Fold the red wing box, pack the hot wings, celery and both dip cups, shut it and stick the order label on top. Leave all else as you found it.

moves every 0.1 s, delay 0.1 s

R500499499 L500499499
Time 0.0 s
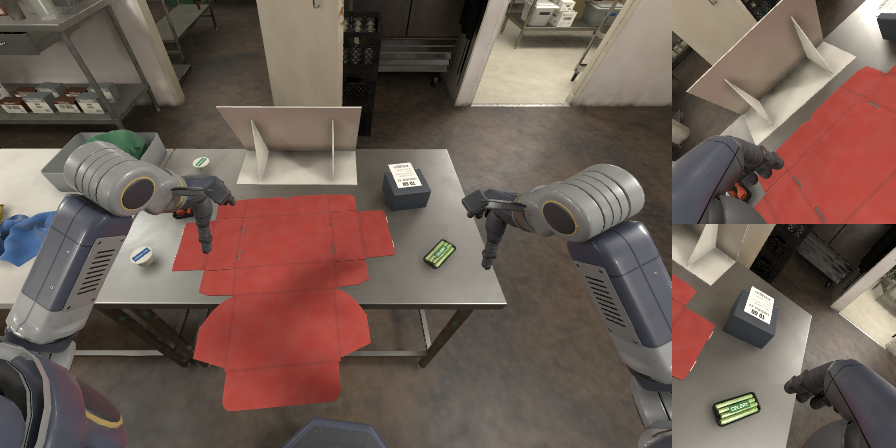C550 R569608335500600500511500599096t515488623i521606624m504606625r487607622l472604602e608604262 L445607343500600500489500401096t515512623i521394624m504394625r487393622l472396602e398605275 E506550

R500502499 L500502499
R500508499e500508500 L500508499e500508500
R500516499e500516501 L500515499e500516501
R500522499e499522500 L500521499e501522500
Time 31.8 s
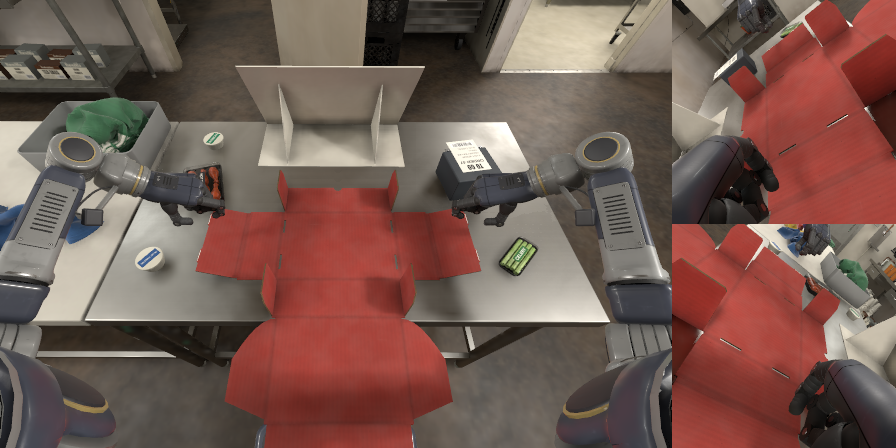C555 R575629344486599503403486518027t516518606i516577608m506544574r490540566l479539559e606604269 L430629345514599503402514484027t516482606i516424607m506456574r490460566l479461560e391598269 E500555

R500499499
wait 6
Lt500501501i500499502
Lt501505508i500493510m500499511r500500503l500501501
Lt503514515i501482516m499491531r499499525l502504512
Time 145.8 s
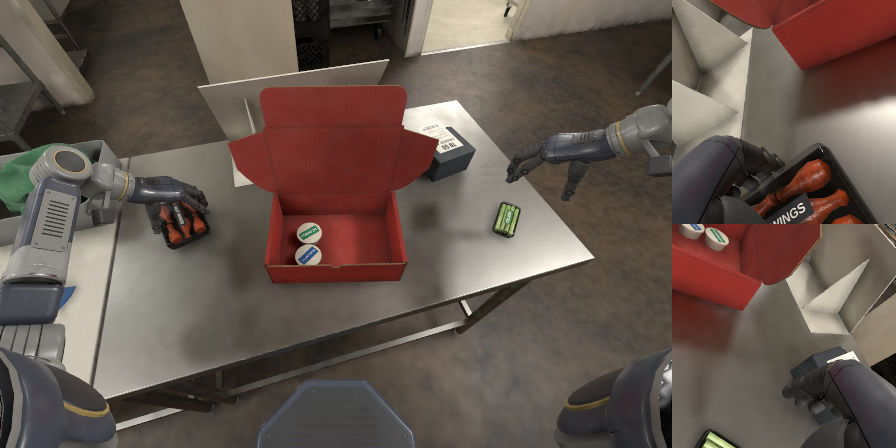C555 R607613355500600500414500550093t515493624i520600626m504600625r488601622l472601604e622574269 L410638355500600500415500447096t515512623i521397625m504402625r487401622l473406607e395602269 E500555

L501454498e489482507
L505453497e491483508
L511457494500501500500e493486507
L526473487500503500500e498497501
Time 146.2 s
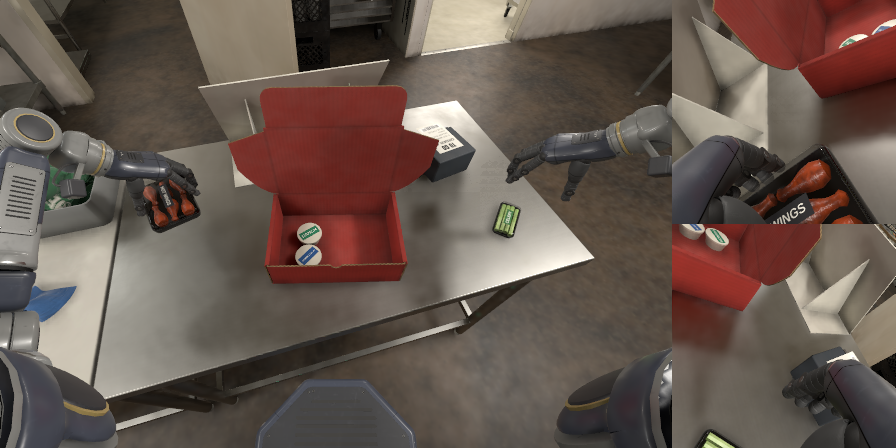C555 R607613355500600500414500550093t515493624i520600626m504600625r488601622l472601604e622574270 L412618354500600500415500447096t515512623i521398625m504402625r487401622l473406607e390595272 E500555

L540488480500505500500i499511503m500510500r501503500l499497499
L545496477500506500500
L546499477500506500500
L546499478500505499500e508511498
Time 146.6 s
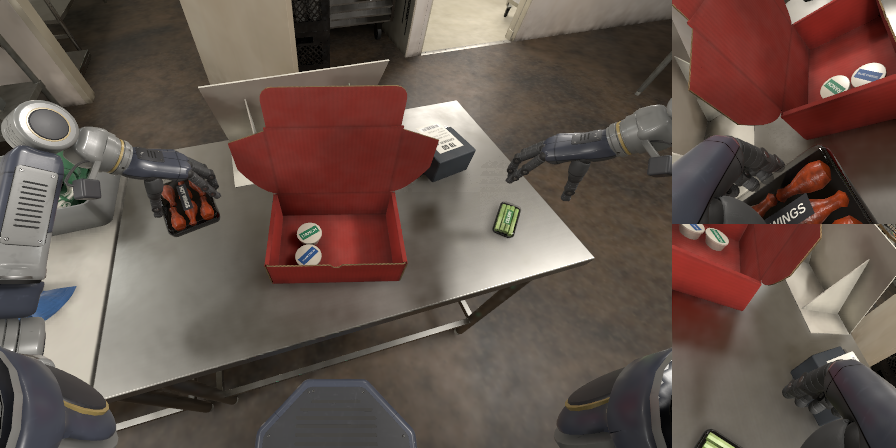C555 R607613355500600500414500550093t515493624i520600626m504600625r488601622l472601604e622574270 L431616344499600501411500455096t515512623i521397625m504402626r488401622l473404606e393601270 E500555

L546499478499505499500e508509500
L547499480499505499500e509508505
L548499483500506500500e510506510
L548499488500506500500e510503515
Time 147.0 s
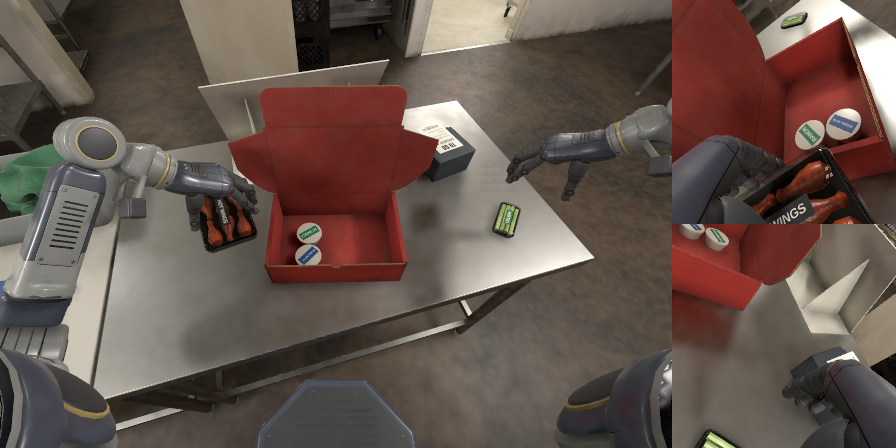C555 R607613355500600500414500550093t515493624i520600626m504600625r488601622l472601604e622574270 L450615337500600500408500461096t515512623i521397625m504402626r488401622l472403606e396604270 E500555

L548499491500506499500e511501519
L547499494500506499500e513499523
L546498498500505500500e515496526
L546498502501505500500e517493529
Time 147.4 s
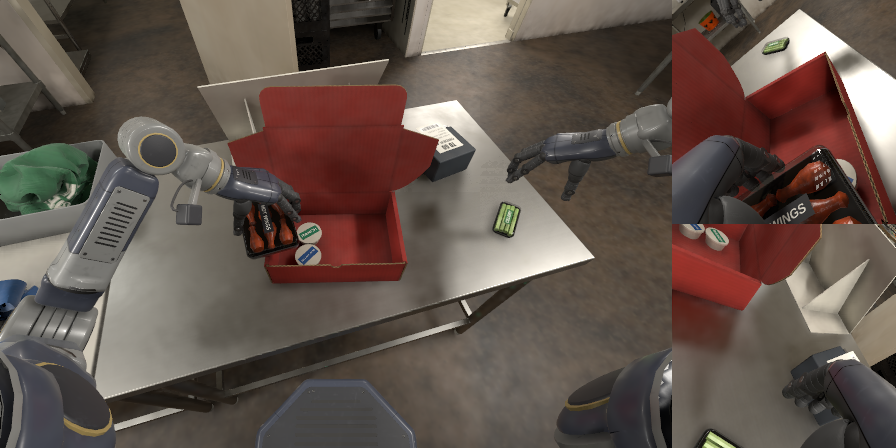C555 R607613355500600500414500550093t515493624i520600626m504600625r488601622l472601604e622574270 L474615334500600499404500470096t515512623i521397625m504402626r488401622l472403606e403603281 E500555

L546498504501505500500e519492530
L545498506500505499500e521491531
L544498508500505499500e524490530
L544498508501506499500e527489528
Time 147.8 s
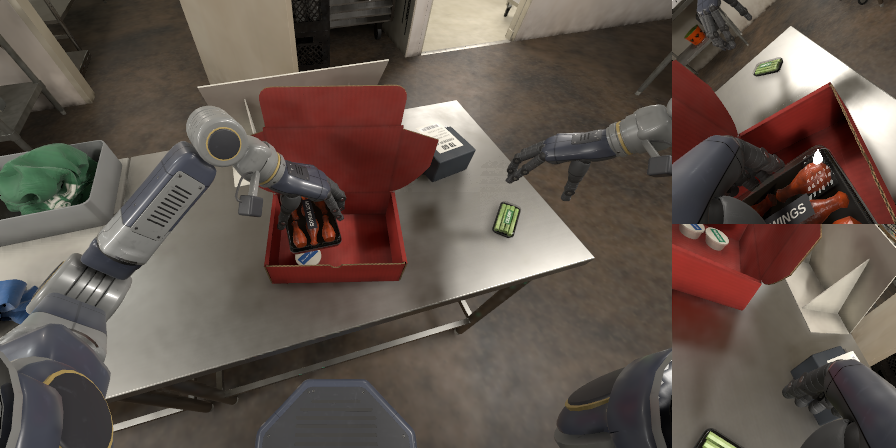C555 R607613355500600500414500550093t515493624i520600626m504600625r488601622l472601604e621574270 L492615336500600499403500477096t515512623i521397625m504402626r488401622l472403606e409600292 E500555

L543498508501505499500e528488526
L537498507500504500500
L530498505500504500500
L516498503501502499500
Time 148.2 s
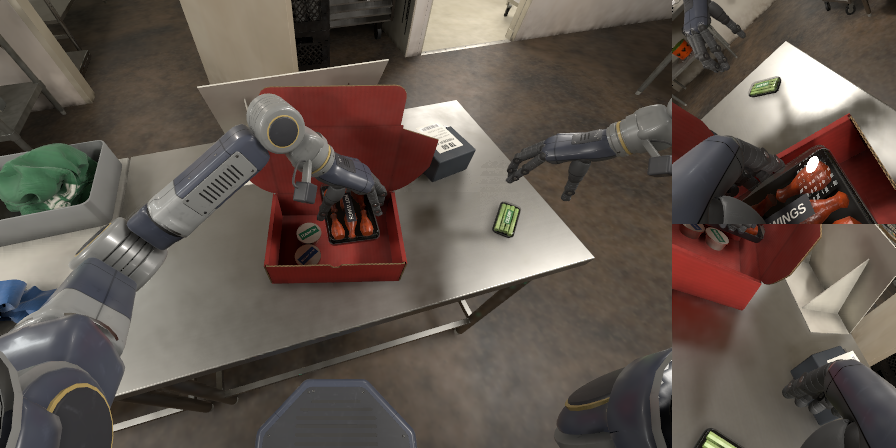C555 R606613354500600500414500550093t515493624i520600626m504600625r488601622l472601604e621574269 L512615340499600499401499486096t515512623i521398625m504402626r488401622l472403606e424594305 E500555

hold
L498499499
hold
hold
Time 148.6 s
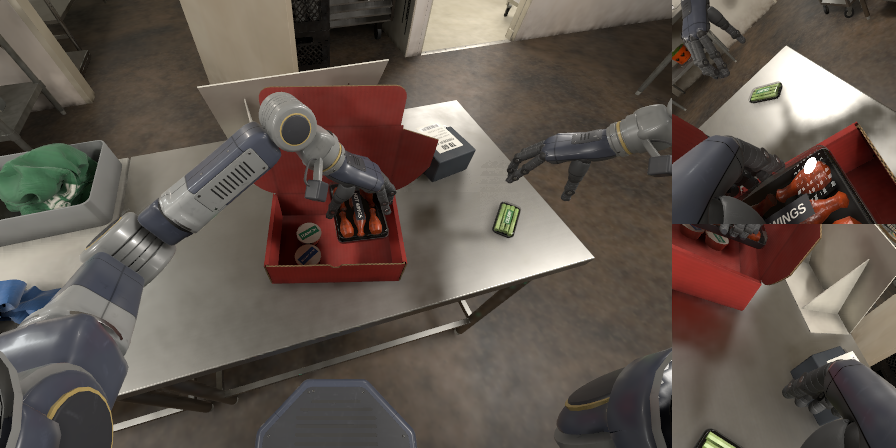C555 R606613355500600500414500550093t515493624i520600626m504600625r488601622l472601604e622574269 L513615340500600500401500486096t515512623i521398625m504402626r488401622l472403606e425594305 E500555

hold
hold
L498499499
Lt499474505i499510503m501511500r501504501l500501501
hold
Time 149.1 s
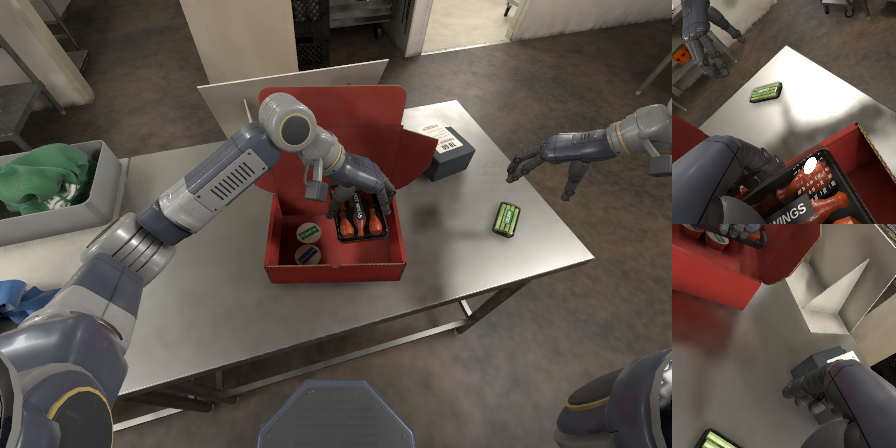C555 R606613355500600500414500550093t515493624i520600626m504600625r488601622l472601604e621574269 L513615340500600500401500486096t515512623i521398625m504402626r488401622l472403606e424594305 E500555

hold
L499509500l500498499
L499520500
L498530499
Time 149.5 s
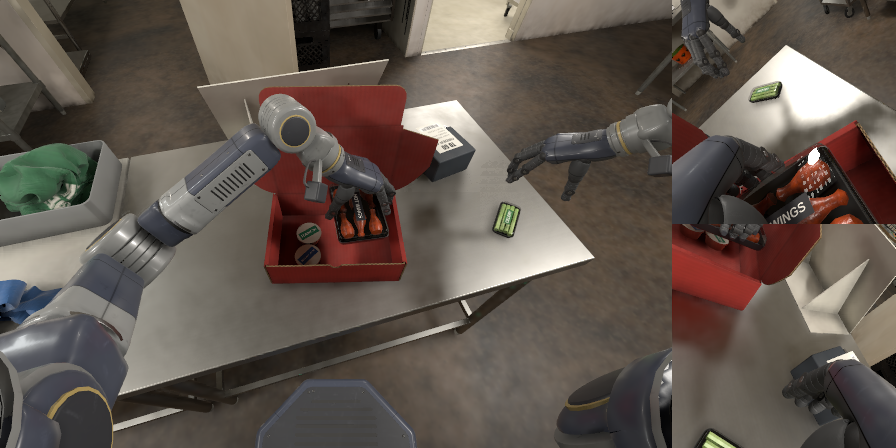C555 R606613355500600500414500550093t515493624i520600626m504600625r488601622l472601604e621574269 L513618340500600500401500486096t515512623i521397625m504401626r488401622l472403606e424597303 E500555

L499535499t498475505r500504501l500498499
L499535499e500513489
L499533499e499511490
L499526499r501503500l499494497
